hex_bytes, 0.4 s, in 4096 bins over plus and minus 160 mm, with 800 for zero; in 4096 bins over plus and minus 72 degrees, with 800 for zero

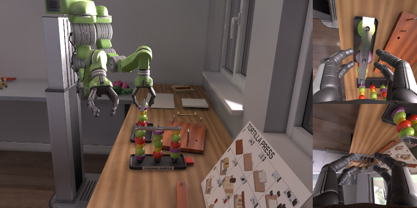R -194 339 995, 24 72 -65, 94 0 34, 44, tips 18 -30 147, 18 30 147, -18 30 146, -18 -30 147. L -58 413 1358, 1 100 -2, 100 0 3, 52, tips 19 33 147, 18 -35 146, -18 -34 147, -18 33 146. Base. Camera 585, 1 29 96, 100 -2 0

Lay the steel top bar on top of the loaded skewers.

8018027FA800800800A60800800800800800800800800800800800800A568BB7027BA73755E84580080080080084180F800825802800800800800800800
